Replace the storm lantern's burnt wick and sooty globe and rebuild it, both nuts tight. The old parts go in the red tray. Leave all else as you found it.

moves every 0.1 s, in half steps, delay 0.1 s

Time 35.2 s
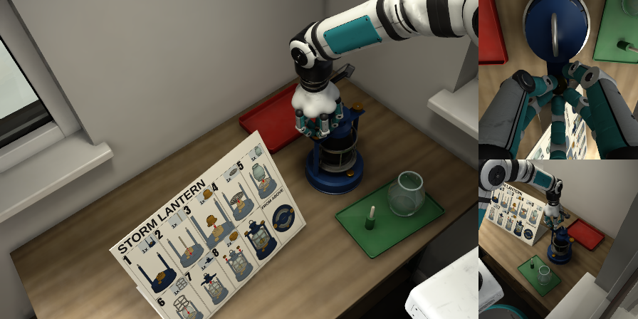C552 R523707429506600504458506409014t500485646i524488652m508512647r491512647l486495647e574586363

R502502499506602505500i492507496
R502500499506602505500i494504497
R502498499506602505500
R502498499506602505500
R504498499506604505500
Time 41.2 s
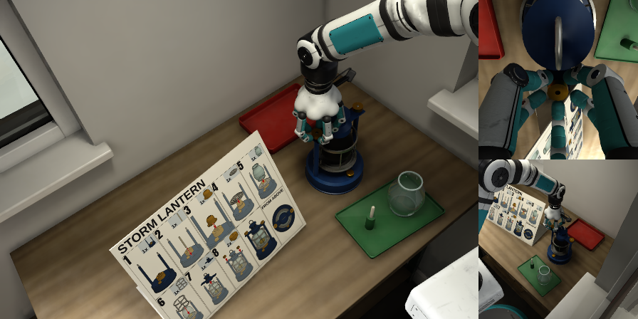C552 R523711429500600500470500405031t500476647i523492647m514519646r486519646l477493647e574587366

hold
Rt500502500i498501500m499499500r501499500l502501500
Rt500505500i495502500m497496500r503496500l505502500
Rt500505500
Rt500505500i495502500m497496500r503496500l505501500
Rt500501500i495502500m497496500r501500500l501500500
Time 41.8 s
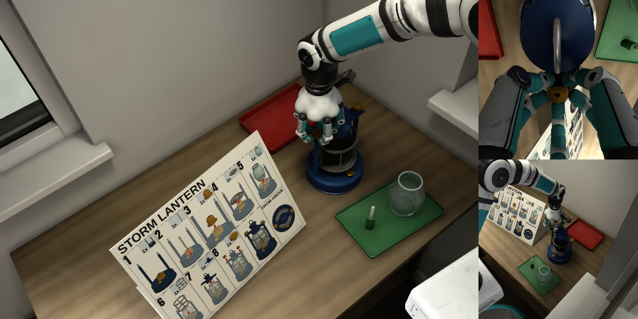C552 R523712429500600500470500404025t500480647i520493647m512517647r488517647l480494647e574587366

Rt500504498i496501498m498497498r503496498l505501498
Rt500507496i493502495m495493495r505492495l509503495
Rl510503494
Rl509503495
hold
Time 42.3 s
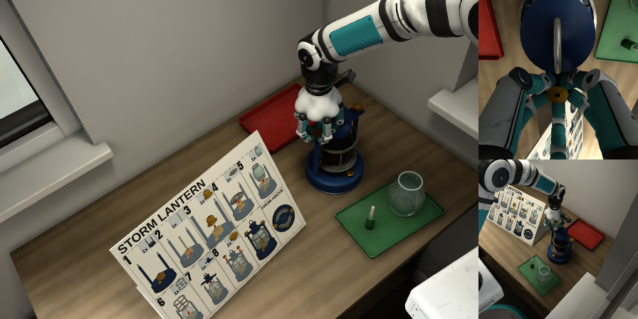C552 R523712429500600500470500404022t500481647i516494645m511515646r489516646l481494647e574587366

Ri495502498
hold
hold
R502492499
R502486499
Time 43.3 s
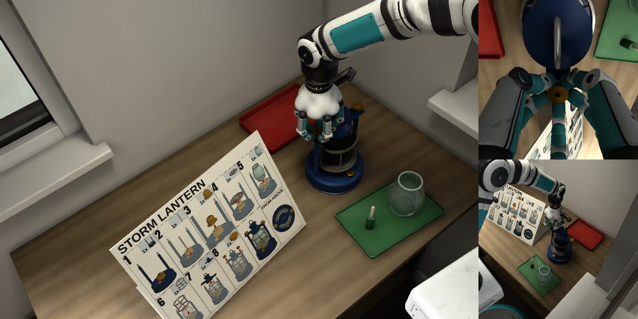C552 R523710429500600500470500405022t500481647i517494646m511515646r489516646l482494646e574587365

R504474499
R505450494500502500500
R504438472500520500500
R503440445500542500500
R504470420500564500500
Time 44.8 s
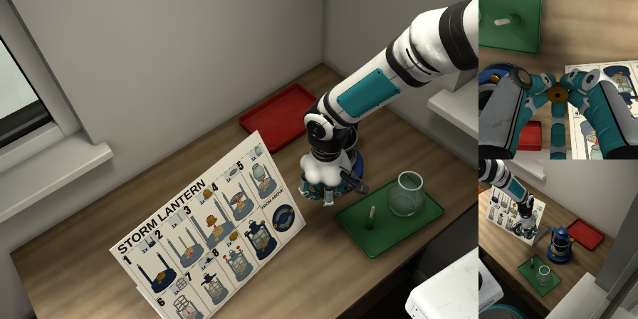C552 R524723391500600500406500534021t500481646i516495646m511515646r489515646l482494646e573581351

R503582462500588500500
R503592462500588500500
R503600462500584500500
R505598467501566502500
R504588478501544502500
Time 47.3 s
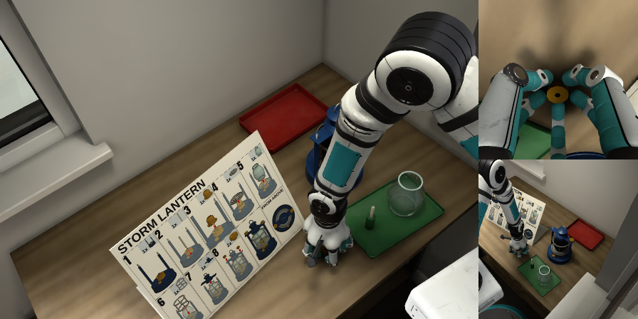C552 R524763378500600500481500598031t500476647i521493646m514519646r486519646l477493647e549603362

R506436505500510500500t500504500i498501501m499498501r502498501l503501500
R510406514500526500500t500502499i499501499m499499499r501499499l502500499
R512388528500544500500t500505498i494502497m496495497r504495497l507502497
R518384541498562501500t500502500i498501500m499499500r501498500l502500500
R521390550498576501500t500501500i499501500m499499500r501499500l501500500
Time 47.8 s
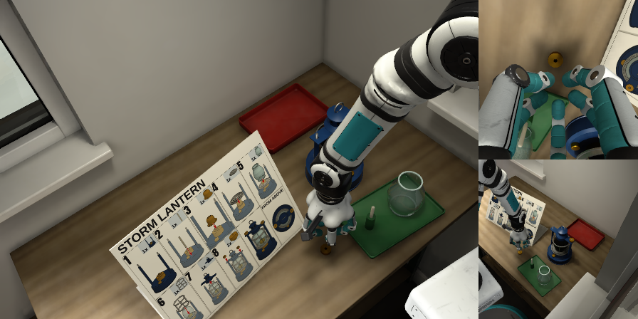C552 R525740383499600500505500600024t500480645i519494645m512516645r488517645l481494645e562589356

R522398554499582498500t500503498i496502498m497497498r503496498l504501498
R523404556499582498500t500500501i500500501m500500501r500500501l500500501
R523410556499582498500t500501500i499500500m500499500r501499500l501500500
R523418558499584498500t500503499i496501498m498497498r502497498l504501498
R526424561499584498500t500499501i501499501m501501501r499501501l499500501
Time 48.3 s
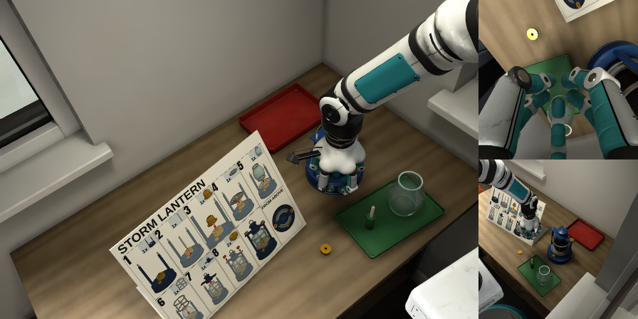C552 R531714397500600500573500568022t500481646i518494646m511516645r489515646l482494646e580577350

R527428565500584500500
R526430567502584499500i503499502
R530436573499582498500
R532442580500582500500
R537452589500582500500
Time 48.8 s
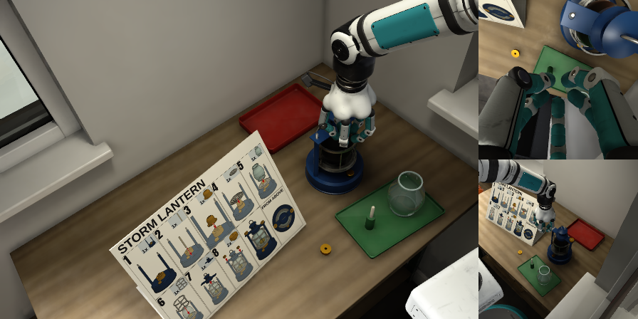C552 R538695416500600499600500495024t500480647i519494646m512516646r488516646l481494646e588574349

R539462599501582498500
R542482607501578498500
R542506607500570500500
R536524587500554500500
R524534555502534499500
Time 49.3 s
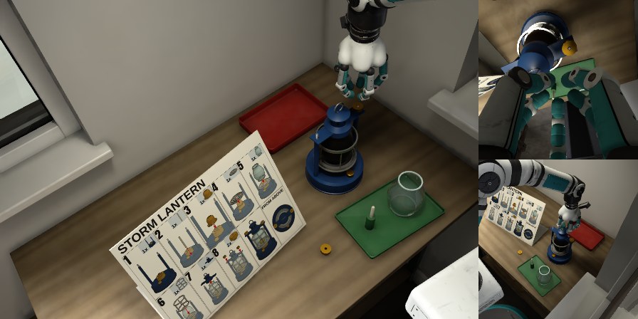C552 R548691444500600499572499431024t500480647i519494646m512516646r488516647l481494647e588580362

R514526525502518499500
R506510507
hold
hold
hold
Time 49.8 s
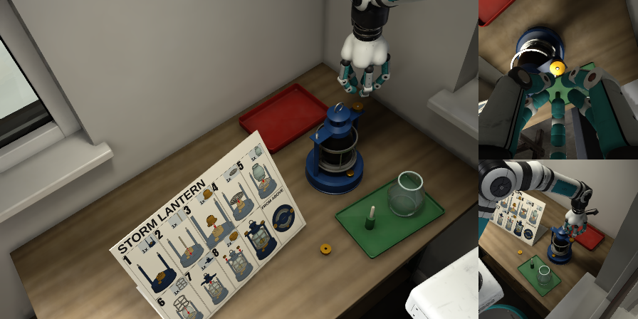C552 R551696450500600499563499423024t500480647i519494646m512516646r488516647l481494647e588584368

R500500500
hold
hold
R501498498
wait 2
R504508499497500505500t500502500i499500500m499499500r501499500l502500500
R504522501495500510500t500505500i496501500m497496500r503496500l505501500
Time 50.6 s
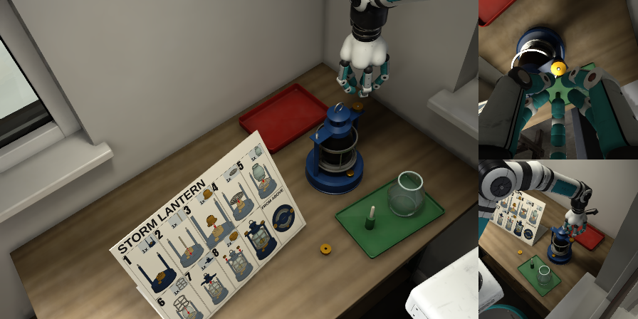C552 R550696450500600499564499423024t500480647i519494646m512516646r488516647l481494647e587584369

R504544501494500508500
R504558501497500505500t500501500i499500500m500499500r501499500l501500500
R504554499t500505498i495502497m497495497r504495497l506502497
R503540497501494502500t500501500i498501500m499499500r501499500l501501500
R501526498503458503500
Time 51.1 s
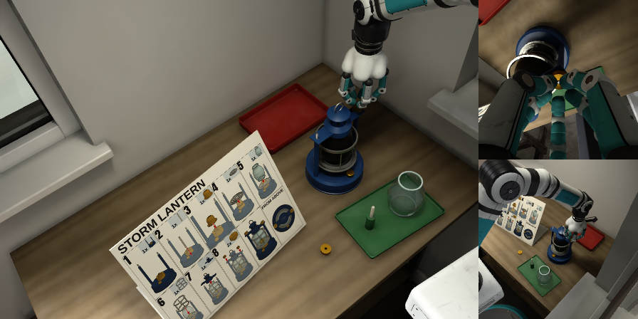C552 R550708450495600496564500423015t500485647i516495646m510513646r491513646l485495646e587588374

R502520499506420505500
R501520498506402505500t500499500i502499502
R501520498505396503500m502502503
R501520498505396503500i503498503m503502503r500503502l498500501
R501520498504396505500i504498503m503503503r500504502
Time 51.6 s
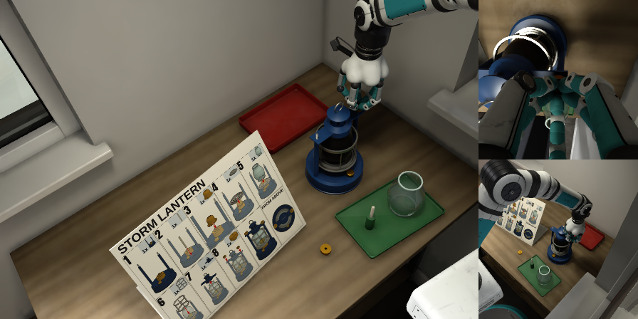C552 R551710450494600497598505481010t500485647i512497645m507511645r491510645l487495646e586589375

R501522498504396505500m504503503
R499522498506398505500i505497503m504504504r500505503l498501501
R499522496505398503500i506497503m505504504r500506503l497501501
R499520496503396503500i506497503m505505504
R499518496503396503500r499507504l497501502
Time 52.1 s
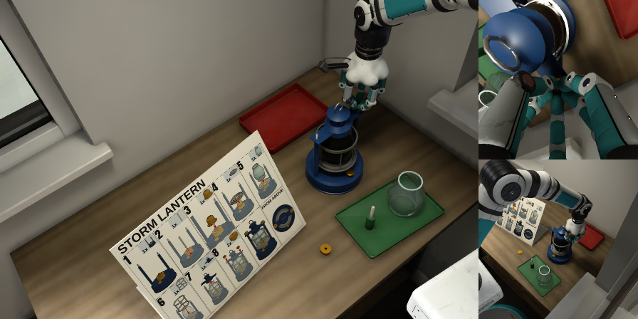C552 R551710450495600497572506569010t500485647i513496646m507510645r492509645l487495646e586589375

R501518496504398505500i506498503m506505504r499507504l496501502
R501518496504396505500m506506504r499508504
R501518496503396503500i501500500m506506504
R499518496503398503500i497501498m506506504r498509504l495501503
R499518496504398505500
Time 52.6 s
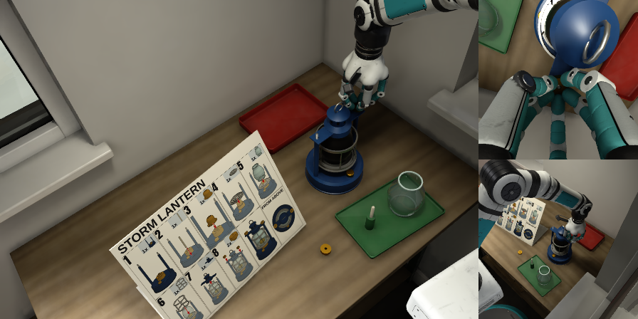C552 R551710450495600497484502599011t500485647i518494649m508511646r492510645l488496645e586589375

R501518496504396505500m506506504r497509504l494500503
R499518496503396503500m506506504r497509505
R499518496503396503500i499501500m506506504r496509505l493499504
R499518496503396503500
R500518494503398503500r495510505l492498504
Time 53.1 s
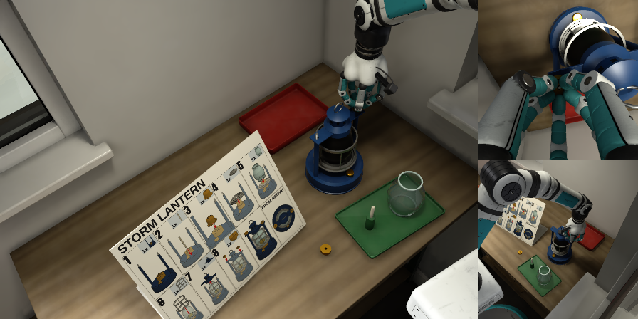C552 R551709450494600497410496543012t500485647i515495647m509511647r493511646l488497645e586589375

R500518494503398503500
R500518494503396503500m506506503r494510504l491497504
R500518494505396503500
R500518494505398503500r495508504l491496505
R503516495505398503500m507506504r501496499
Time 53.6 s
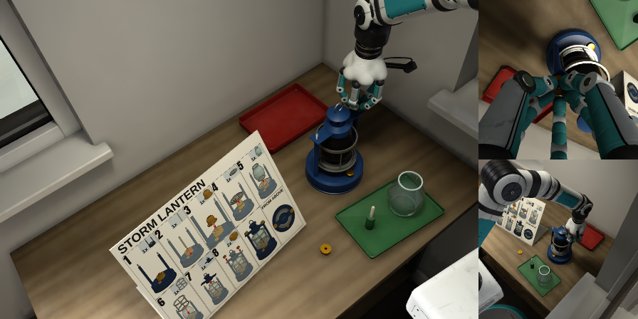C552 R550710450494600497413493450017t500485647i515496647m508512646r489518649l487496645e586589375

R503516495505396503500r503493497l490497505
R501516496505396503500r503493497
R501516496503396503500i500499500m508506504r502496498
R503516495503406503500l490497505
R503518497502444501500m509506505
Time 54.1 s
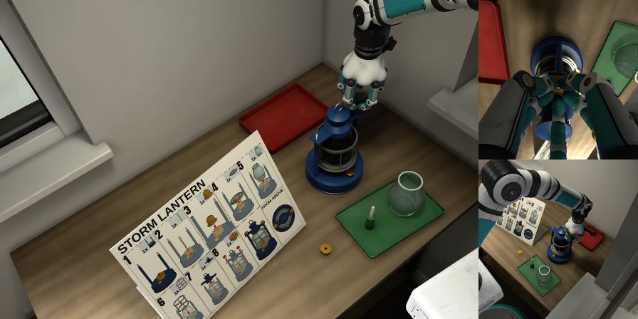C552 R550709450494600496491496400014t500485647i514496647m507512646r491513647l487495646e586589375

Rl490497505
R501518496500496500500m510506505
hold
hold
R501504498496544499500m511507506
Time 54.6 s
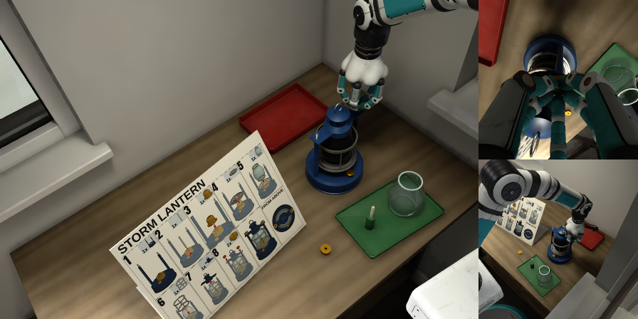C552 R550709450494600496516497401013t500485647i514495647m507512646r491512647l487495647e586589375

R501490498493586496500l489497505
R500486500494602495500m503502502l498500500
R501488498494604495500m494496497l506502497
R503496497494604495500m492495496l508502496
R502500499494604495500
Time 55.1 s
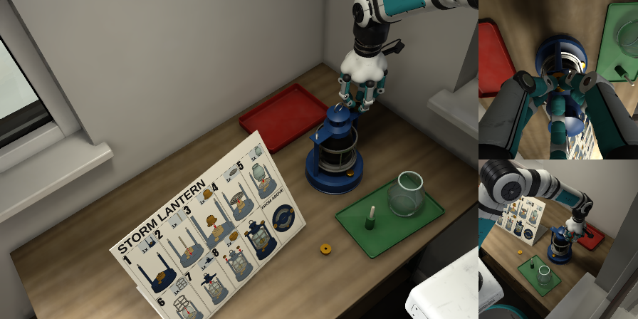C552 R550708450494600496448493415019t500485646i514495647m515516650r491512647l480494650e586588375

R502502499494602495500m497498498l503501498
R502502499494602495500
R501500498494604495500
R501498498495604497500
R504498499495602497500
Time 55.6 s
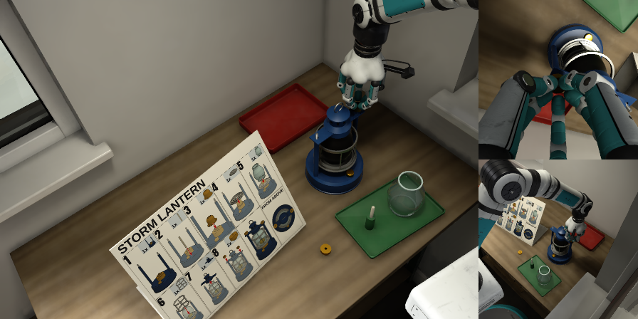C552 R550708450495600496400495496014t500485647i514495647m509513647r491512647l486495646e586588375

R504500499494602495500
R502500499493604496500
R500498500493604498500
R502498499494602495500
R503498497494602495500
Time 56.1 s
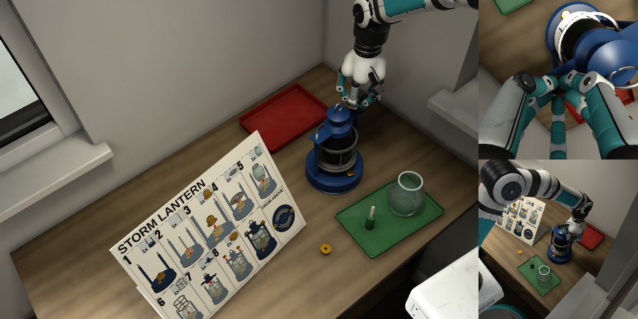C552 R550708450494600496440500580014t500485647i514495647m509513647r491512647l486495646e586588375

R501498498494604495500
R502498499494604495500
R502500499495602497500
R504500499495602497500
R504498499494604495500
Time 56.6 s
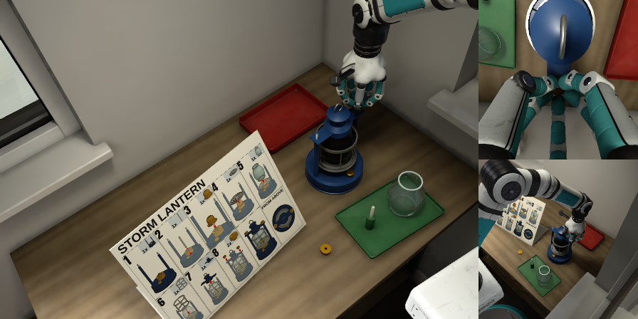C552 R550708450495600496523505597014t500485647i514495647m509513647r491512647l486495646e586588375

R502498499494604495500
R502498499495602497500
R502498499495602497500
R501498498493604496500
R501500498493604496500
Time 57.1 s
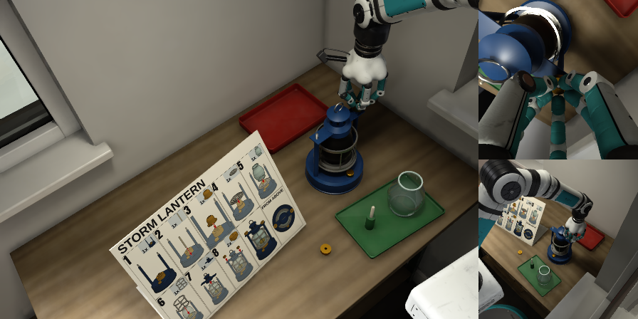C552 R550708450494600496596507526014t500485647i514495647m509513647r491512647l486495646e587588375

R502504499494602495500
R502508499497564497500
R501512498502482501500
R503516497505420503500
R503514495506398505500
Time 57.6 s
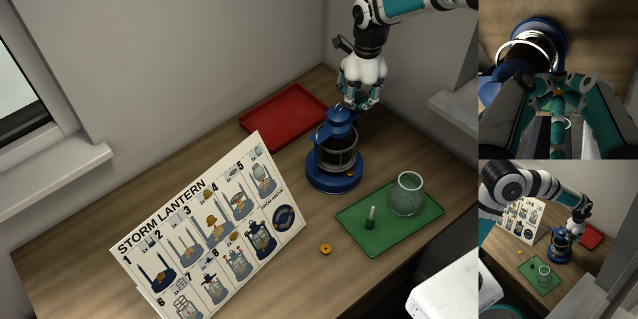C552 R550709450494600496595504469015t500485647i513496645m509513647r490513647l486495646e586589375

R501514498504394505500i503498502r502501500
R499514498504394505500i503498503
R499514496506394505500i504497503m502499501r503502500
R499512496506394505500i505497504r503503501
R499514496505394503500
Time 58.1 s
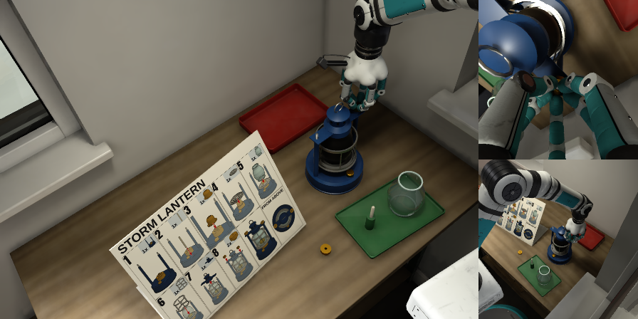C552 R550710450494600497580507560013t500485646i512497645m508512646r489510646l485495646e586589375

R499514496505394503500i506496504r503504501
R501514496504394505500r503504501
R501514496504394505500i507496504r503504501
R501514496503394503500m502500500l500500501
R501514496505394503500i507495504
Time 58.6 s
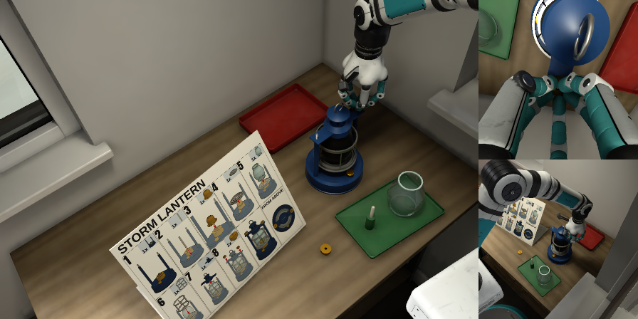C552 R550710450494600497495503600013t500485646i512497646m509512647r493513646l486495646e586589375

R501514496506394505500i508495504r499499500
R501514496506394505500m499500500r498498500
R501514496505394503500i508495504
R500514494505394503500
R500514494506394505500t500499501i508494505
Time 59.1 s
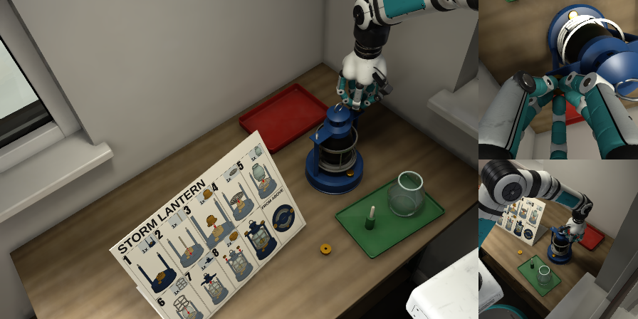C552 R550710450494600496414497552014t500486646i513497646m509512647r492513647l487495646e586589376

R503514495506394505500i509494505
R503514495506394505500l498501501
R503514495506394505500t500498501
R503514497506394505500i510493505
R503516497506392505500
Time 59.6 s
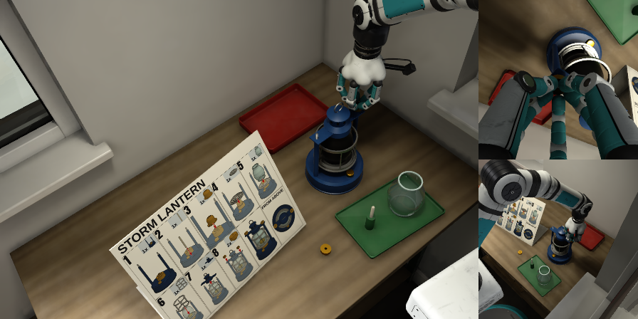C552 R550709450494600496409493458013t500486646i513497646m509512647r491512647l486496647e586589375

R503516497506392505500i511492506l500499500
R503514497506394505500l501500500
R502514499506394505500t500497501i511491506
R502514499506398505500i512491507
R502516499503430503500
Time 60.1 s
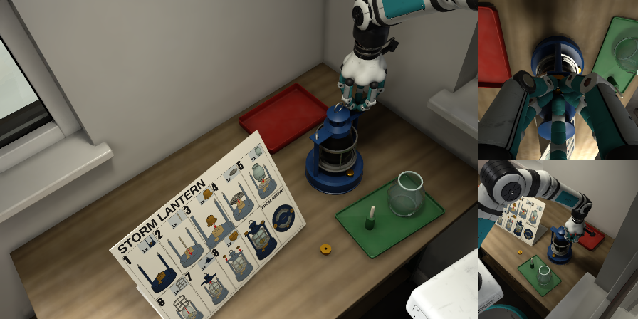C552 R550709450495600496485496401013t500485646i513497645m509512647r491512647l486496647e586589375

R502514499501470502500i513490507
hold
Rt500500501i514489508
R501514498498500501500t500501500i515489508
R501504498496532501500t500502499i515488508
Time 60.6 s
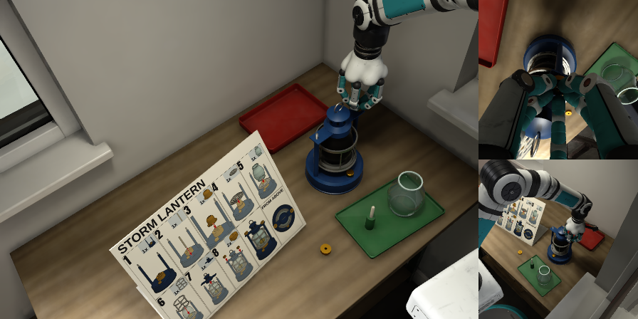C552 R550709450495600497515497401015t500483647i512497645m509512647r491512647l486496647e586589375

R502492499496574499500i516488508
R502488501495598497500
R504494499493602496500i506498502
R503496497493602496500i492507496
R503500497494604495500i489509494
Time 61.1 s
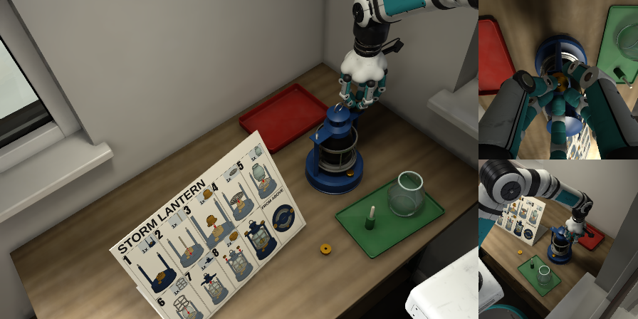C552 R550708450494600496452494413014t500485646i526486653m509512647r491512647l486496647e586588374

R501502498494604495500i491507495
R502502499494602495500i495503497
R502500499495602497500
R502498499495604497500
R502498499494604495500
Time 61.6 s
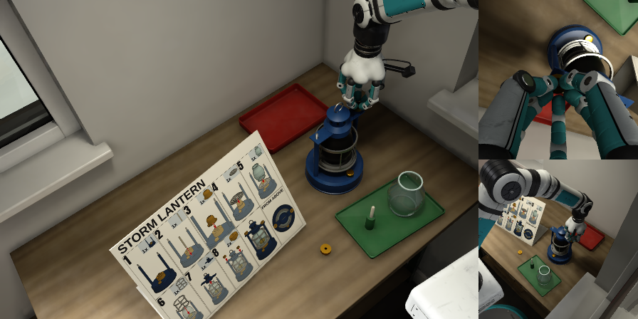C552 R550708450494600496401494491014t500485646i515495647m509512647r491512647l486496647e586588375

R502498499493602496500
R501500498493602496500
R502500499494604495500
R502498499494604495500
R503498497495602497500
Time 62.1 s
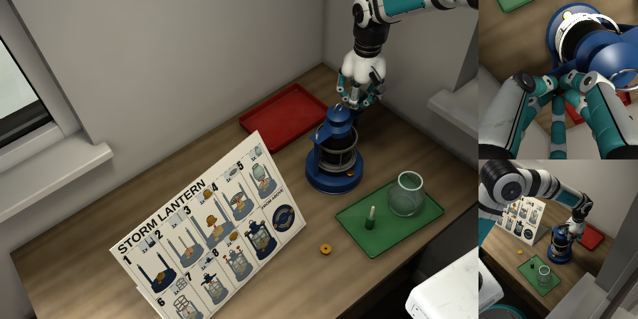C552 R550708450495600496437500578014t500485646i515495647m509512647r491512647l486496647e586588375

R503498497495602497500
R502498499494604495500
R502498499494604495500
R502500499494602495500
R502498499495602497500
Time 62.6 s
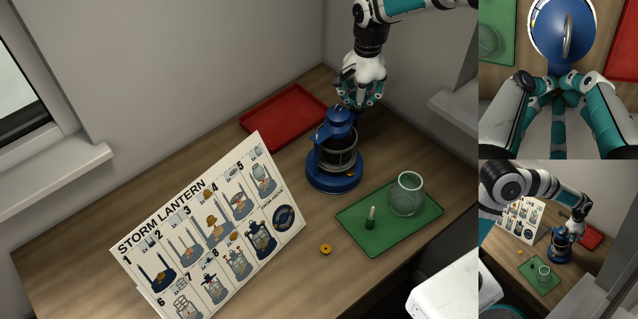C552 R550708450495600496529505596014t500485646i515495647m509512647r491512647l486496647e586588375

R502498499495604497500
R504498499494604495500
R501498498493604496500
R501498498495602497500
R502500499494602495500
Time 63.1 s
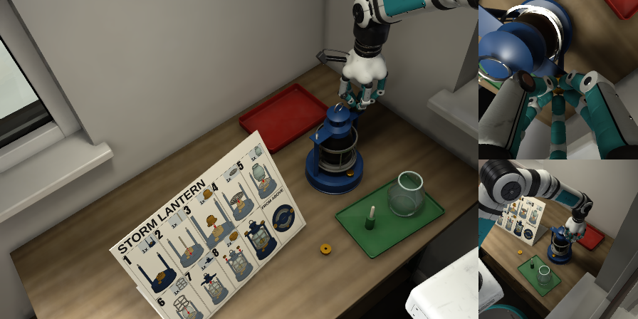C552 R550708450495600496595507529014t500485646i515495647m509512647r491512647l486496647e586588375

R502502499494604495500
R502506499495578497500
R503512497500500500500
R503516497505428503500
R499516498506400505500l500500499
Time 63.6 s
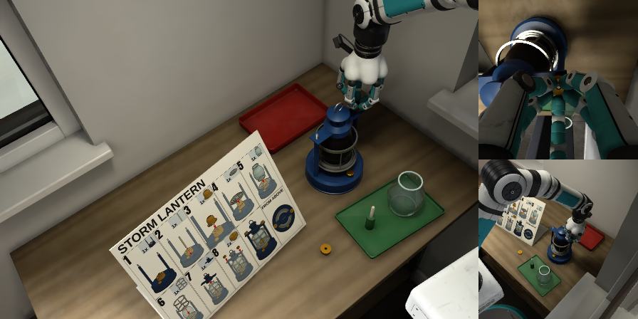C552 R550709450495600496594504466012t500485646i515495647m507511645r491512647l486496647e586589375

R499514498506394505500m503503503
R499514498506394505500m504503503
R499514496504394505500m505504503
R499514496504394505500m506505504
R499514496506394505500
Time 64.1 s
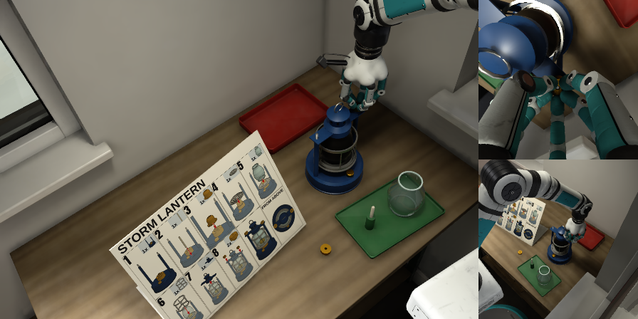C552 R551710450495600496582506557011t500485646i515496646m506509644r490511646l486495646e586589375

R499514496506394505500i499500500m507506505
R499514496504394505500m507507505r501502501
R499514496504394505500m508507505
R499514496504394505500i498500500m508508506
R499512496506394505500m509509506l500500501
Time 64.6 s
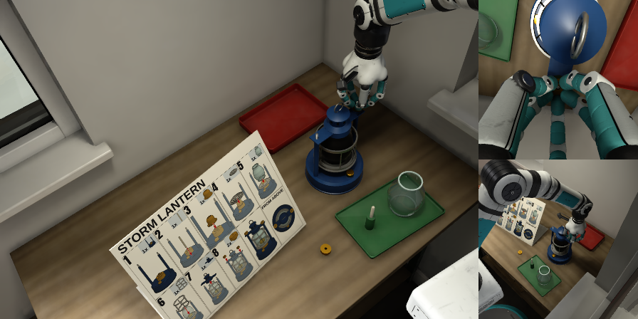C552 R550709450494600497499503600011t500485646i515495647m506509644r491511646l486495646e586589375

R501514496506394505500m509509506
R501514496505394503500m509510506r501502501
R501514496503394503500t500499501l499500501
R501514496503392503500i497499499m509510506
R501514496505394503500
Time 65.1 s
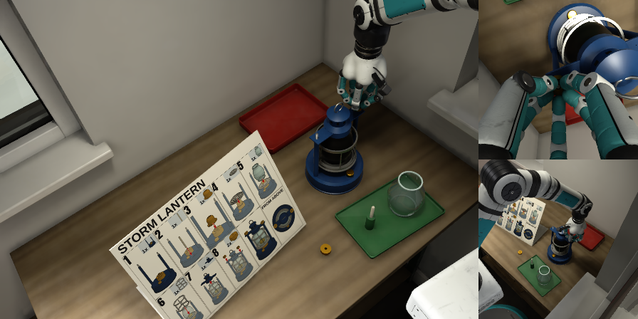C552 R550709450494600496417497555012t500486646i515496647m508511646r492513647l486496646e586589375

R501514496506394505500m509510506
R501514496506394505500r499499500
R501514496506394505500t500498501i497498498l499499501
R501514496505394503500i496498498m510510505l499499501
R501514498507394504500m504504502
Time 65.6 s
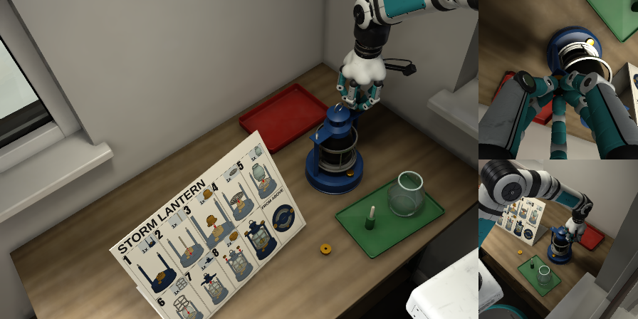C552 R550709450494600496408493461015t500486646i515497647m511514648r491513647l486496647e586589375

R501514498506394505500t500497502i497498499m495495497r500499499
R501514498506394505500m493493496
R499514498506394505500t500496502m494494496
R499514496506394505500
R499514496503420503500t500495502
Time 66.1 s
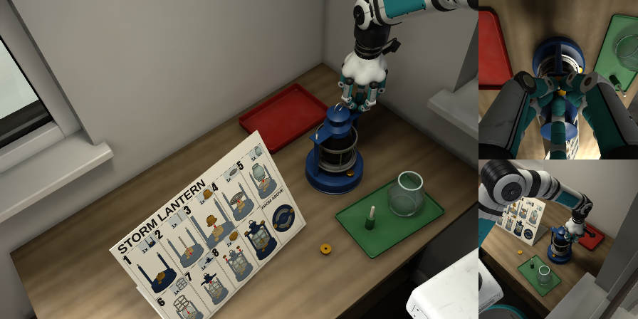C552 R550709450494600496481495402015t500487646i514496646m510514648r491513647l485496647e586589375

R499514496501462502500i498497500m499498499
Rt500495502l500499500
Ri498497501r501499500
Rt500499501m499498499
R499506498498526499500t500501500i498496501
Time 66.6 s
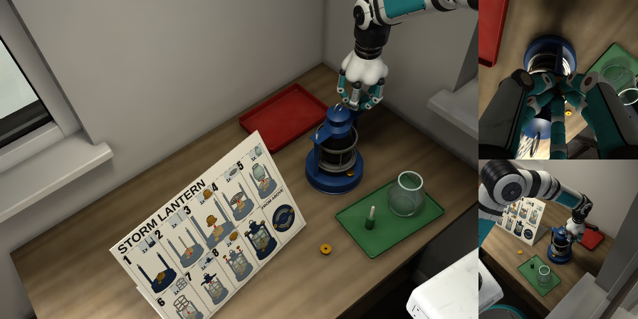C552 R550709450494600496516497401017t500482648i514496646m509513647r490512647l485495647e586589375

R499494498495568497500t500503499i498496501m499498499r502499499
R499488498495594497500i499497501m499499500
R499490498495602497500m500500501l500501500
R501496498493602498500i499501500r500500501
R503500497493602496500t500501499i501503499
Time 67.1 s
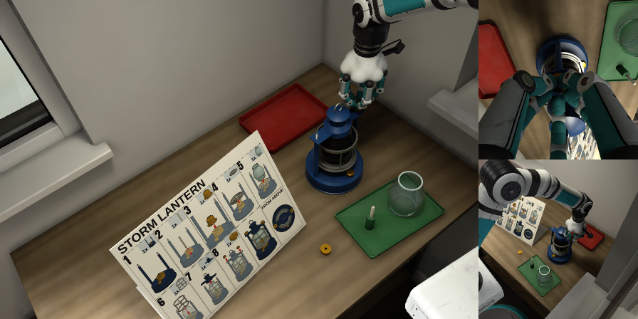C552 R550708450494600496447494416013t500484647i513492647m508512647r492511646l485495647e586588374

R504502499494604495500
R502502499494604495500r499500500
R501500498494602495500i501501500
R501498498494602495500
R502498499494604495500
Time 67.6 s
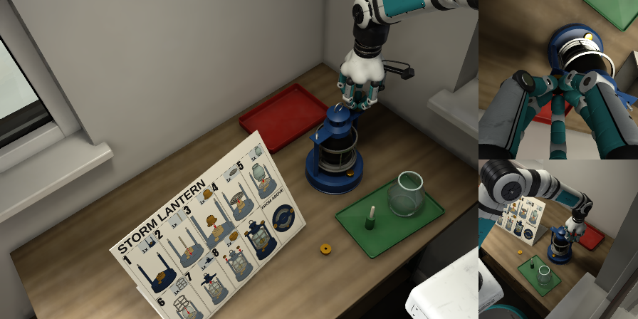C552 R550709450495600496400495497013t500485646i514495646m509512647r491512647l485495647e586588375

R502498499495604497500l501500499
R502500499495602497500
R504498499493602496500
R504498499493604496500
R502498499494604495500
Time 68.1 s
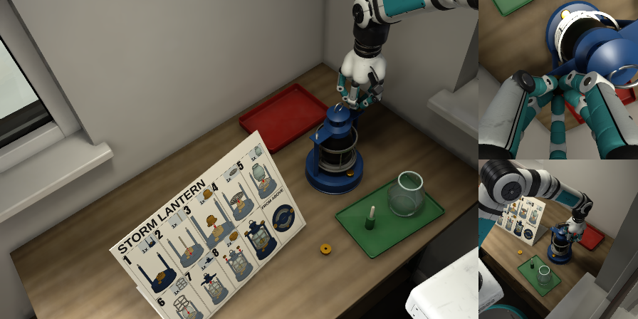C552 R550708450495600496441500581013t500485646i514495646m509512647r491512647l486496646e586588375

R501500498494602495500
R501498498495602497500
R502498499495604497500
R502498499494604495500
R502500499494604495500
